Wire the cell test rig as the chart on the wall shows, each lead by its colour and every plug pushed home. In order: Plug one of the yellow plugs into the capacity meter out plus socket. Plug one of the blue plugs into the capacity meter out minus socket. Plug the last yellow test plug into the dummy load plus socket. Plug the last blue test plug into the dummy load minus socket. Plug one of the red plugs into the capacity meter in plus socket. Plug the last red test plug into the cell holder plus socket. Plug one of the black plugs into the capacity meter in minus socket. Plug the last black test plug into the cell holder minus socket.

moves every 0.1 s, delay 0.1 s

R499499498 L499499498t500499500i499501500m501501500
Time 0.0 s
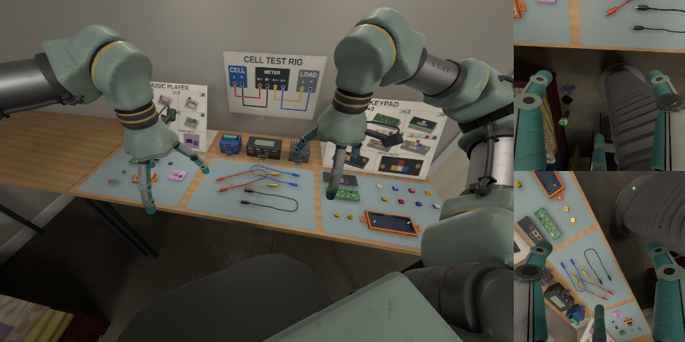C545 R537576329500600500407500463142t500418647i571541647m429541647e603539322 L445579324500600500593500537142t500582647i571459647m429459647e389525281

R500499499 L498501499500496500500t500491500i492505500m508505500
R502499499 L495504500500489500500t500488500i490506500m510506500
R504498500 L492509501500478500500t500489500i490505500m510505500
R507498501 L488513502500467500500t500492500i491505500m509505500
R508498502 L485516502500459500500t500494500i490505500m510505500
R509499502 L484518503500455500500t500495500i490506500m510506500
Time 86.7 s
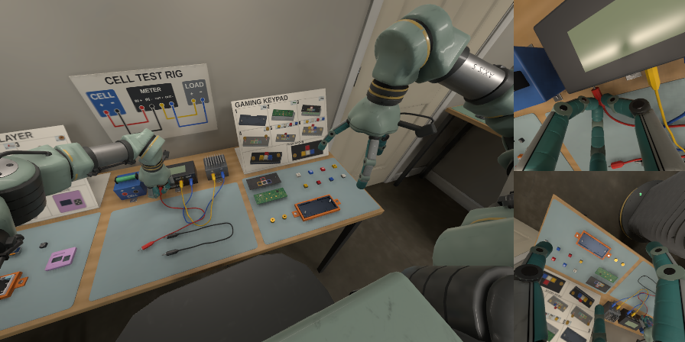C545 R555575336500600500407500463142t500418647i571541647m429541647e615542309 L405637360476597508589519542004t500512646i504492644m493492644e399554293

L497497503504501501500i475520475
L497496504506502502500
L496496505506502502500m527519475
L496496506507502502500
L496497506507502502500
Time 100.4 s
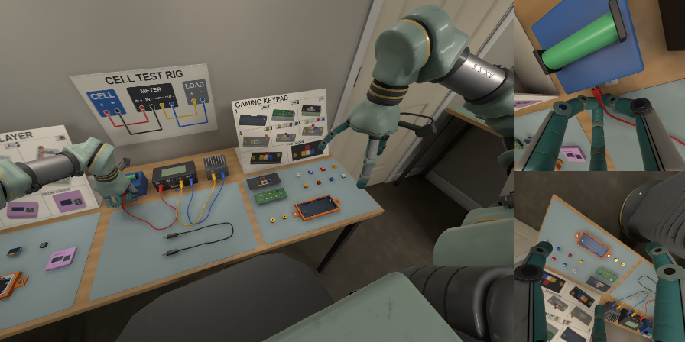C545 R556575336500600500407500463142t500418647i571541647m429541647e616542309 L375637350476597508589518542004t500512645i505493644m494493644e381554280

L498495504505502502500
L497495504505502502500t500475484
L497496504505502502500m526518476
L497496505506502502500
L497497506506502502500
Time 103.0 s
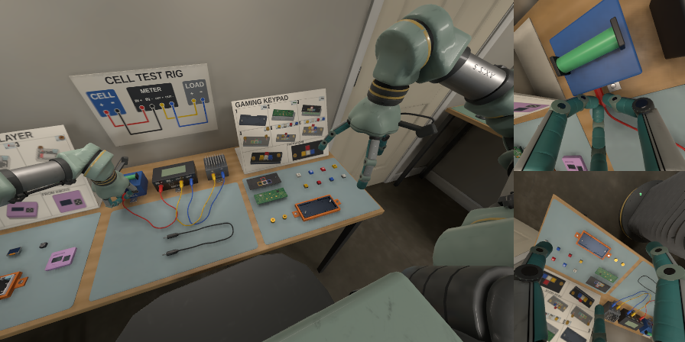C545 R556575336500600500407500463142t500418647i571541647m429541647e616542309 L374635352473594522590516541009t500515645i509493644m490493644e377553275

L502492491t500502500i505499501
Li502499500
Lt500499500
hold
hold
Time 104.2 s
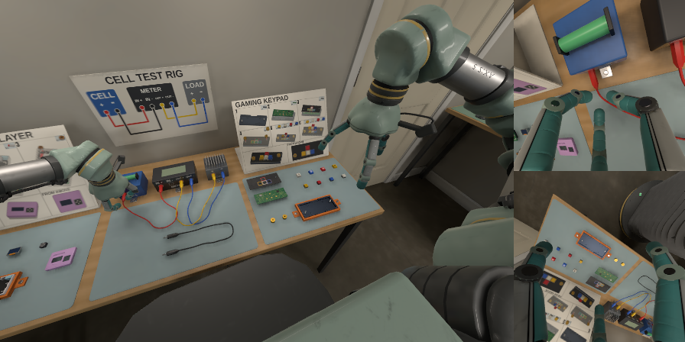C545 R556575336500600500407500463142t500418647i571541647m429541647e616542309 L381629346474594520584512553025t500521647i518490647m482490647e374547272

L556491470502462489500
L558494470502463490500
L559496471502464491500
L559499471501464491500
L559501471501463492500
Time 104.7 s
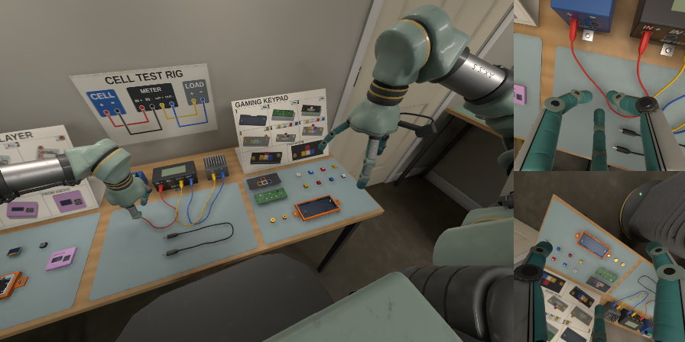C545 R556575336500600500407500463142t500418647i571541647m429541647e616542309 L403626334480597512548499587025t500521647i518490647m482490647e375547273

L558504472500461492500
L556507474500459492500
L550511476499457492500
L539512481499460493500
L526512487498465495500
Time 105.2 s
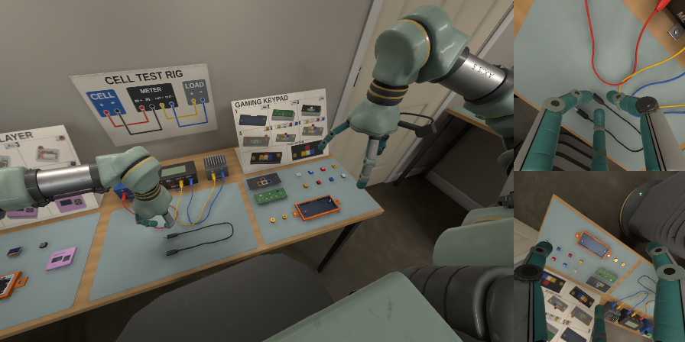C545 R556575336500600500407500463142t500418647i571541647m429541647e615542309 L425628324487599504498496600025t500521647i518490647m482490647e380553279

L514509493499473497500
L506507496499481498500
hold
L500501498500495499500
hold
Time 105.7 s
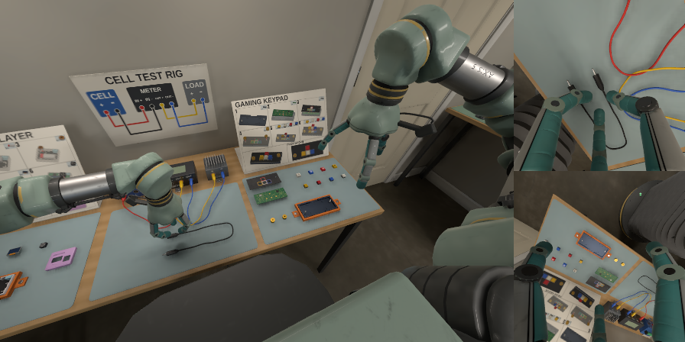C545 R556575336500600500407500463142t500418647i571541647m429541647e615542309 L432632320491600498462499592025t500521647i518490647m482490647e382560280

hold
hold
L500499499
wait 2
L497504498500499500500
L494509498
L491515497500498500500
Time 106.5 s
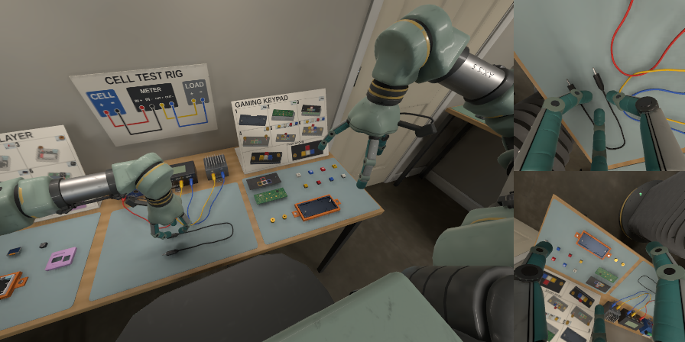C545 R556575336500600500407500463142t500418647i571541647m429541647e615542309 L432633320492600498460499592025t500521647i518490647m482490647e382560280

L490518497500498500500
L492519498
L495519498
L497516498
L499512499
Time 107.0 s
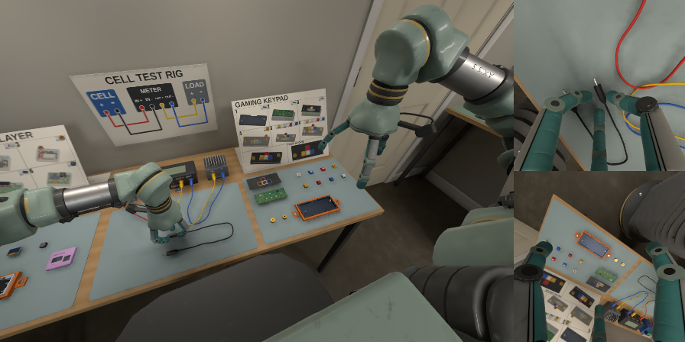C545 R556575336500600500407500463142t500418647i571541647m429541647e615542309 L429640320492600497458499591025t500521647i518490647m482490647e381565278

L499507499
hold
hold
Lm498500501
hold
hold
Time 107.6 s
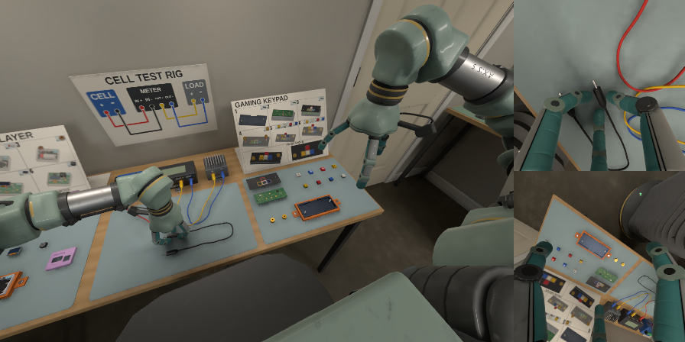C545 R555575336500600500407500463142t500418647i571541647m429541647e615542309 L429642320492600497458499591024t500521647i518490647m483490646e381567278

Lt500494500i496503500m503502501
hold
Lt500494500i495503500
Lt500494500i495503500m504503501
Lt500499499i497501499m504503500
Lt500500499i500500499m504503500
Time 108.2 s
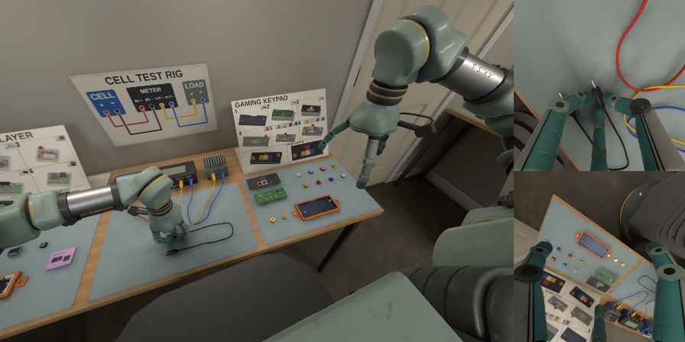C545 R555575336500600500407500463142t500418647i571541647m429541647e615542309 L429642320492600498458499591014t500514648i513492647m486491647e381567278

L499502498t500490495i489507494m510506494
Lt500481491i480512488m518511488
Lt500476487i474516481m524515481
Li478515483m520514484
hold
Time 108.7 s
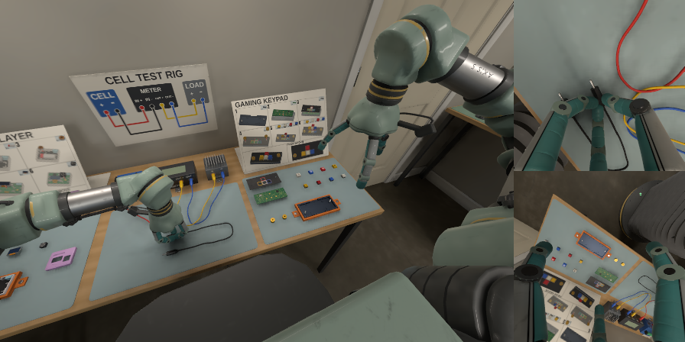C545 R555575336500600500407500463142t500418647i571541647m429541647e615542309 L429643320492600498458499591004t500512646i505492644m494493644e381567278

Li481516484
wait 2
L499495498
L499489499
L498482500500506500500
L498476503500513501500
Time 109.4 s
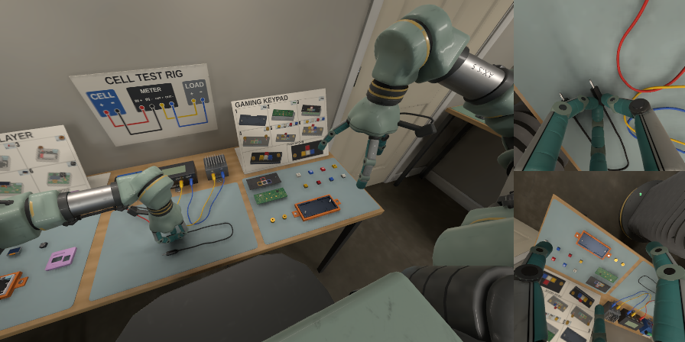C545 R556575336500600500407500463142t500418647i571541647m429541647e615542309 L429642320492600497458499591004t500512646i505492644m494493644e381566278

L497475506499525502500
L496476510499535503500
L495479514498542504500
L493483517497545505500
L492488520497546505500
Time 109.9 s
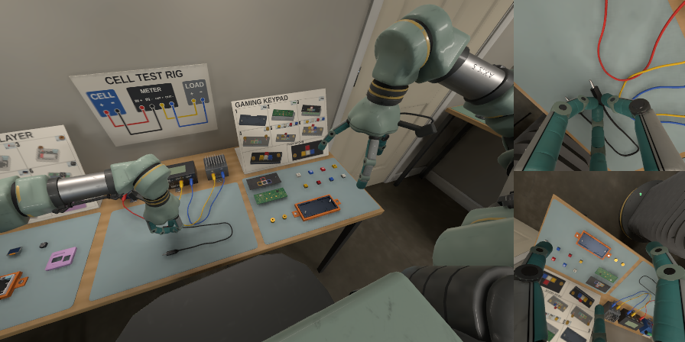C545 R556575336500600500407500463142t500418647i571541647m429541647e615542309 L428633323488599500490499599004t500512646i505492644m494493644e382557280

L491492522496546506500
L490495524496546506500
L490497525495546506500
L490500524495546507500
L491501522494545507500
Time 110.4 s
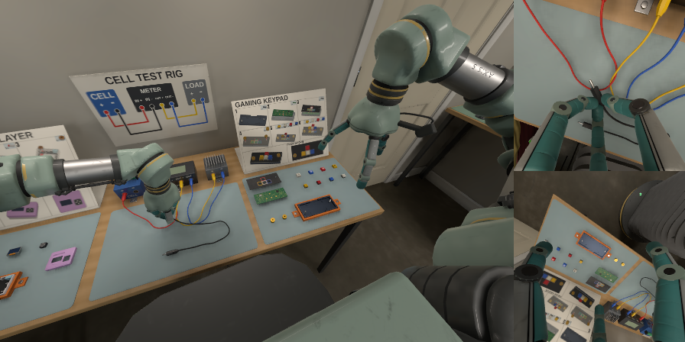C545 R556575336500600500407500463142t500418647i571541647m429541647e615542309 L425630332482598504549506587004t500512646i505492644m494493644e387549284

L493502517495540507500
L495502513495534506500
L496502507496525504500
L497502504497518503500
hold
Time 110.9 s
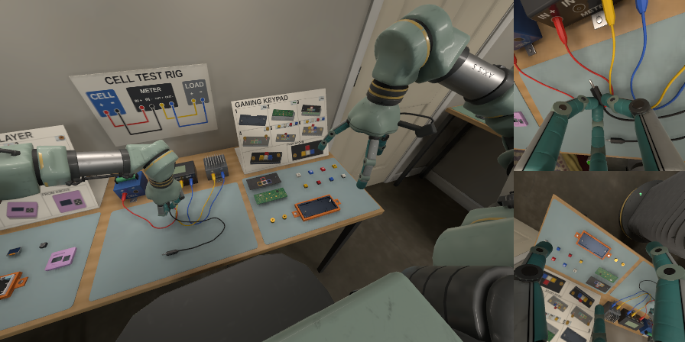C545 R556575336500600500407500463142t500418647i571541647m429541647e615542309 L422632339476597507585517550004t500512646i505492644m494493644e392546288

L499500500500505501500
hold
hold
hold
hold
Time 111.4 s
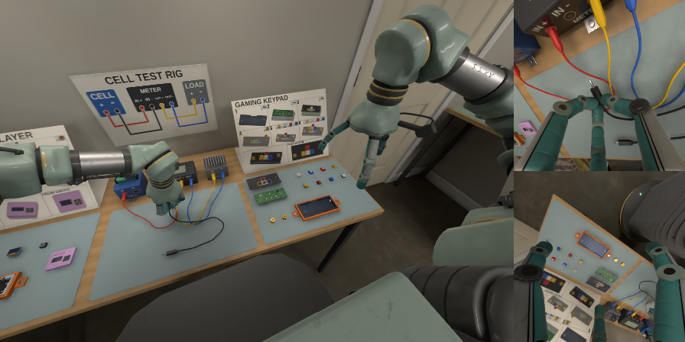C545 R556575336500600500407500463142t500418647i571541647m429541647e615542309 L421632340475596509589519542004t500512646i505492644m494493644e392545288

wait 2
L497500506
L494501515
L490503528
L488505537499501499500
L487509539
L488511538
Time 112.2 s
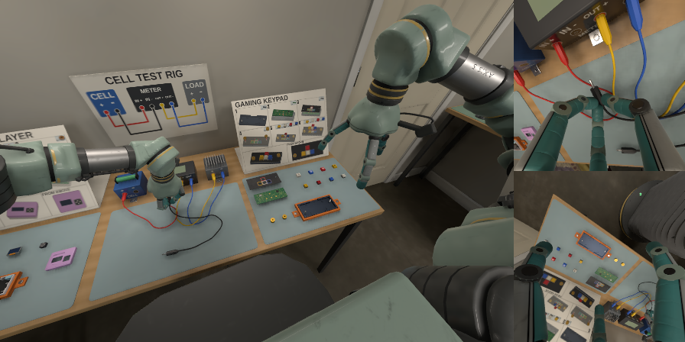C545 R556575336500600500407500463142t500418647i571541647m429541647e615542309 L419633347475597508589519542004t500512646i505492644m494493644e395548290

L490510531
L492507523
L494502516
L495500511
L496499508
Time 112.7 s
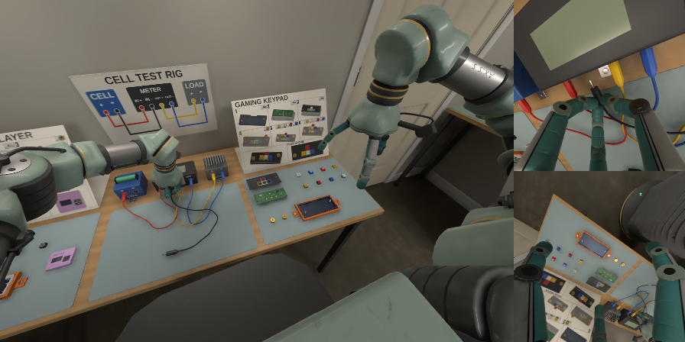C545 R555575336500600500407500463142t500418647i571541647m429541647e615542309 L415637359476597507589519541004t500512646i505492644m494493644e403554295

L497499506
L498499503501500500500
hold
hold
hold
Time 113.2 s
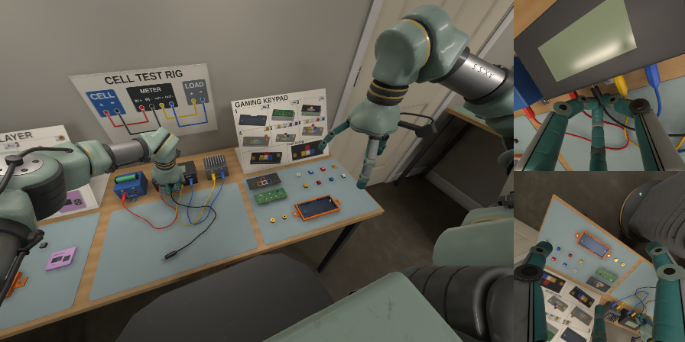C545 R555575336500600500407500463142t500418647i571541647m429541647e615542309 L415637362476597508589519541004t500512646i505492644m494493644e405555296

L499498500t500474483i476519477m524517478
L498497501502501501500t500473482i475520475m525518477
L498496503503502501500i474520475
L497495504505502502500t500473482
L496495505505502502500
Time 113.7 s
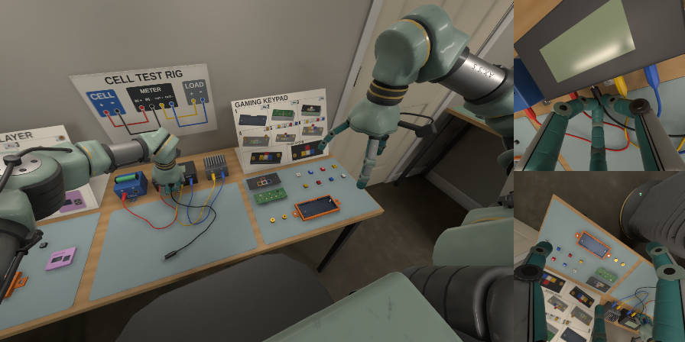C545 R555575336500600500407500463142t500418647i571541647m429541647e615542309 L415637363476596510590519540004t500511646i504492644m493493644e404554296

L496496506506502502500
L496497506505502501500
L496496507506502501500
L495496508506502502500m526518476
L495497509506501502500
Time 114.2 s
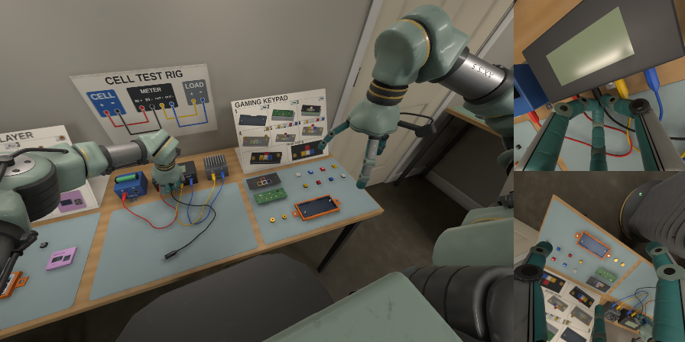C545 R555575336500600500407500463142t500418647i571541647m429541647e615542310 L414636365475595516590518539004t500511646i503492644m493493644e403554295

L495497508505500502500
hold
hold
hold
L498497501
L499497496
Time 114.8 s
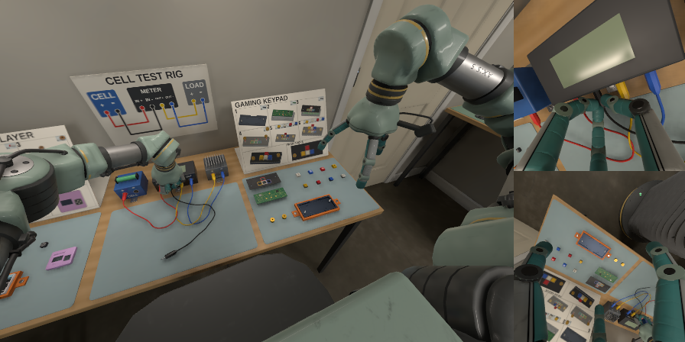C545 R555575336500600500407500463142t500418647i571541647m429541647e615542310 L414636366473594519590518539004t500511645i502492644m492493644e402554295

hold
L499497496
hold
L499496497501500500500
hold
